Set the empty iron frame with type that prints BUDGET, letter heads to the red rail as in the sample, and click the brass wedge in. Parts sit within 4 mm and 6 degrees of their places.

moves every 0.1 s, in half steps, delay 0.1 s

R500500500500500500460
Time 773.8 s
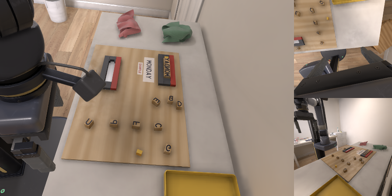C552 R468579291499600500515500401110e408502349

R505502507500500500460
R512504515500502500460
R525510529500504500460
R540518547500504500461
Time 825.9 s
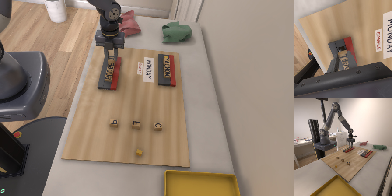C552 R477650419500600500600500497027e440519394

R499510498
R499510498
R499510496
R499508496
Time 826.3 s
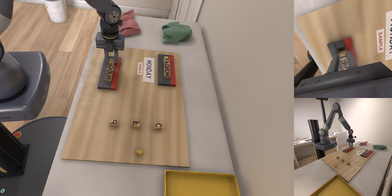C552 R477653419500600500600500497027e441520395

R499504496500500500511
hold
R499500498
hold
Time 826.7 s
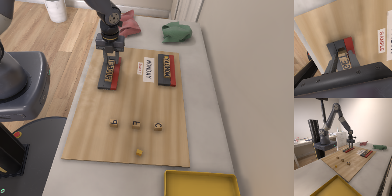C552 R477654418500600500600500497038e442521395

hold
hold
R499482498500500500492
R499466496
R503466484500502500500
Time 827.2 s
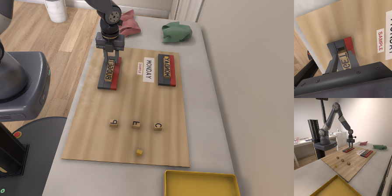C552 R477652418500600500600500497030e441520395

R510476467500504500500
R519484440500506500500
R527490414500508500500
R532496399500508500500
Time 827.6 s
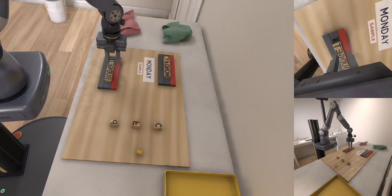C552 R480647409500600500600500493030e439516388

R534498391500510500500
R536498386500510500500
R537498387499510498500
R537498387499510498500
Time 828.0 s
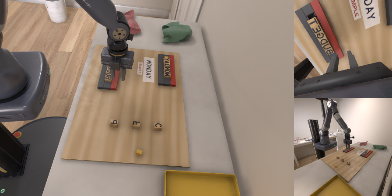C552 R488646385500600501599500486030e443515376

R537498387498510501500
R536500386498510501500
R536500386499510498500
R536500386499510498500
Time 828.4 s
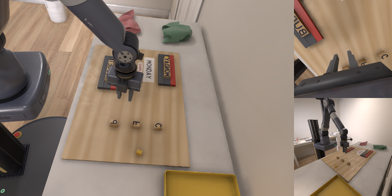C552 R496646360500600501598500478030e447517363

R537500387498510501500
R537502387498510501500
R537506387497510499500
R535510394497510499500
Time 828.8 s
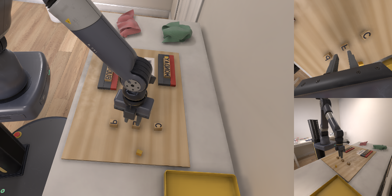C552 R504647335500600501596500471030e451521350

R529510407500508500500
R521508433500506500500
R513504459
R507502483497502499500
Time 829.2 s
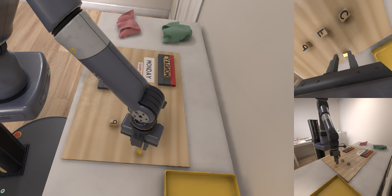C552 R509649317500600501594501466030e455528339

R501500496
hold
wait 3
R499498503
hold
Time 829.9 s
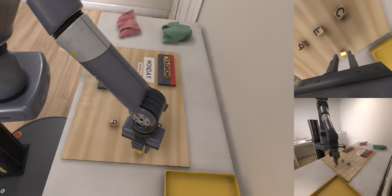C552 R510649316500600500594500465030e456528338

hold
hold
R498516501500498500500
R498530501500496500500
R500528500
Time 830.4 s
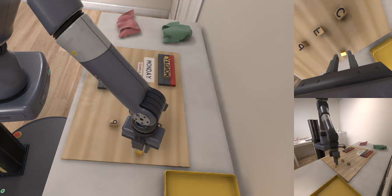C552 R510651316500600500594500466030e456529338

R499518498
R497510499
R498502501
hold
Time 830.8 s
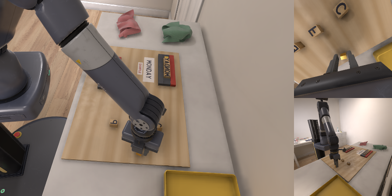C552 R510656316500600500594500467030e459532337

R498498501500500500480
hold
hold
hold
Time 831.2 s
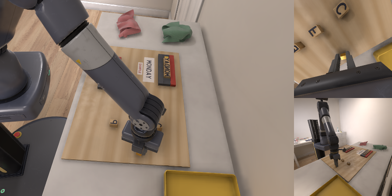C552 R510656316500600500594500467018e459532337

hold
hold
R500498500500500500493
hold
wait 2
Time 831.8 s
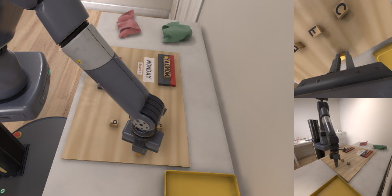C552 R510656316500600500594500467017e459532337

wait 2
R498478501
R497458503
R493454515
R488464532500498500500
R479474560500494500500
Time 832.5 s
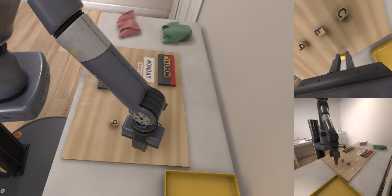C552 R509649317500600500594500467017e455528339

R470484589500492500500
R466492607502490499500
R463496617502490499500
R463498617500490500500
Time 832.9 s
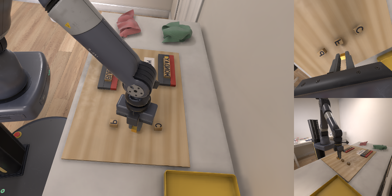C552 R504645335500600500596500472017e451521349

R461498618500490500500
R463498617503492501500
R462498620503490501500
R461498618502490499500
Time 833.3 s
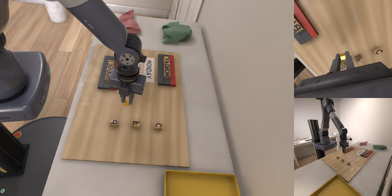C552 R496645361500600499598500479017e447516362

R462498615502490499500
R463500617501490502500
R463502619501490502500
R465502618502490499500
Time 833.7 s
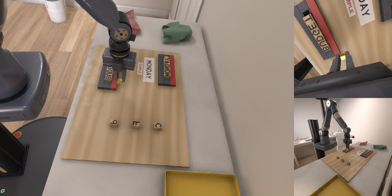C552 R488645388500600499599500487017e442515376

R465504616502490499500
R465506610503492501500
R470508595503492501500
R479506573
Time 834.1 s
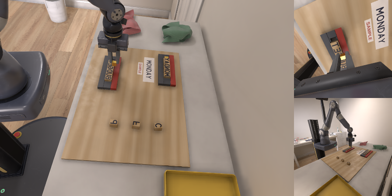C552 R480646413500600500600500494017e439516389

R487504543500496500500
R492502520
hold
hold
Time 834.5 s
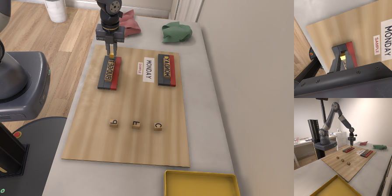C552 R477647424500600499600500497017e438518395

R501498497
hold
hold
R501498496
hold
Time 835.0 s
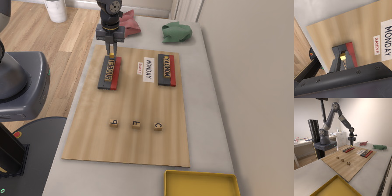C552 R477647424500600500600500497017e438518395

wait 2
R499500498
R500506500
R500510500
R499510498
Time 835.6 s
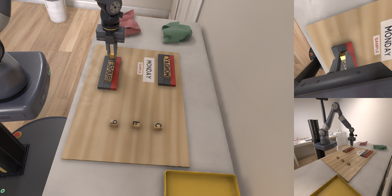C552 R477648424500600500600500497017e438518395

R499510496
R499510496
R499510498
R499510498
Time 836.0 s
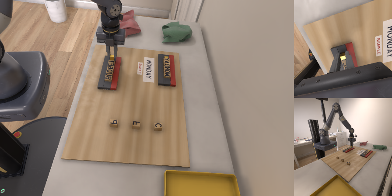C552 R477650424500600500600500497017e440520396

R499510498
R499510498
R499508498
R499506498502502499500
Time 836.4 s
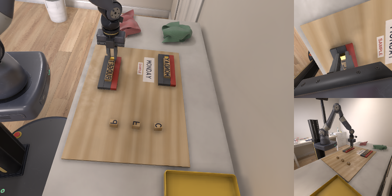C552 R477653424500600500600500497017e441521397

R499504498502502499510
R499502498500500500508
hold
hold
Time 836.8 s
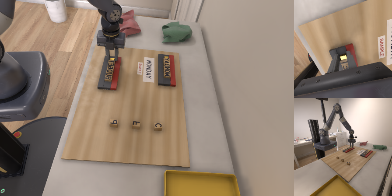C552 R477654424500600500600500497026e442522398

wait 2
R499496498
R499492498
R499488498
R499488498
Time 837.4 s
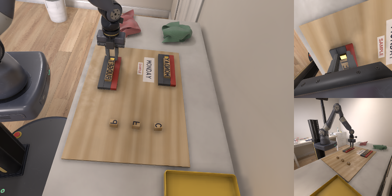C552 R477653424500600500600500497025e442522398

R499490498
hold
hold
R497498499500500500487
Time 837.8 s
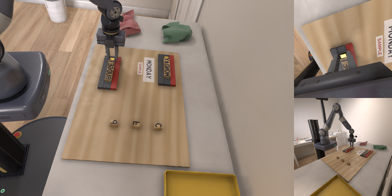C552 R477652424500600500600500497025e441521397

hold
hold
R499500498
hold
R499504498
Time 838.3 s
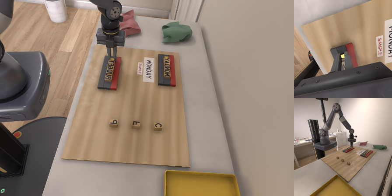C552 R477652424500600500600500497012e440521397

R499508498
R499510498
R499510498
R499516498
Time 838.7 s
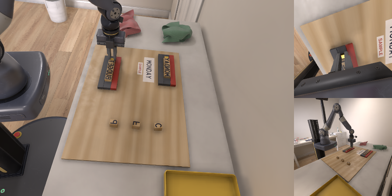C552 R477653424500600500600500497012e441521397

R499520498
R500522500
hold
hold
R499510498
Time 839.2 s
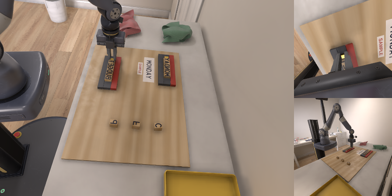C552 R477653424500600500600500497012e441521398

R499498498
R499496498
R500494500502500499513
hold
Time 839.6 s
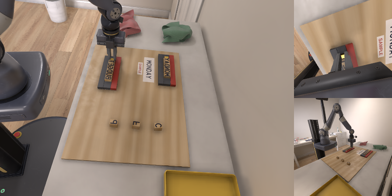C552 R477653424500600500600500497012e441521397

R499498498500500500500
hold
R499500498
R499506498
R499510498
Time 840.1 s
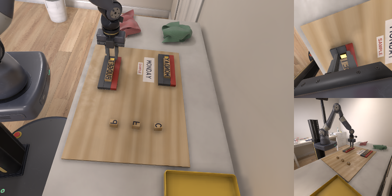C552 R477652424500600500600500497025e441521397

R499508498
hold
R499500498
R499498498500500500485
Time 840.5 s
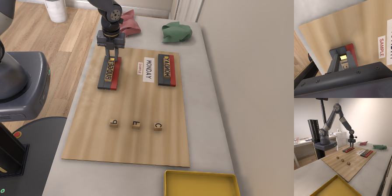C552 R477654424500600500600500497025e442522398

hold
hold
hold
hold
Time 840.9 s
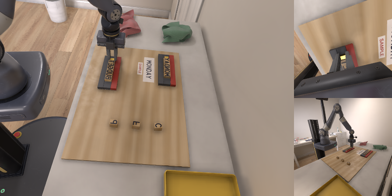C552 R477654424500600500600500497017e442522398

R499498498500500500493
R499496498
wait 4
R499498498500500500510
R499496498500500500509
R499478498
R497456499500500500540
R494432494502500499540
R485420488502500499540
R468422475500500500540
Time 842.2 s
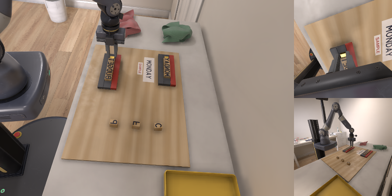C552 R477646423500600500600500497025e437517394

R454434465498500501540
R448450461498500501540
R453466463500500500538
R465480474
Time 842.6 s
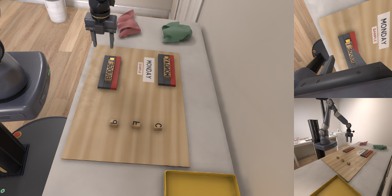C552 R468631417500600500600500497061e424508384

R479492484
R491498493
hold
hold
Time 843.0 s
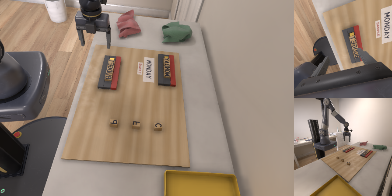C552 R463629413501600500600499497090e418505380

hold
hold
hold
hold
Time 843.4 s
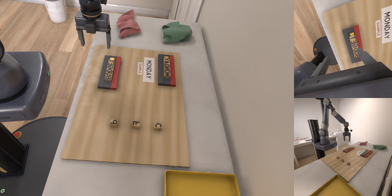C552 R463629413500600500600500497090e418505380

hold
hold
hold
hold
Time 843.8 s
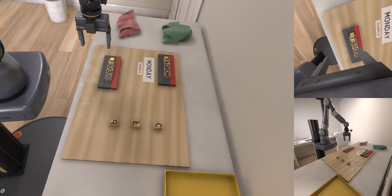C552 R463629413500600500600500497090e418505380

done
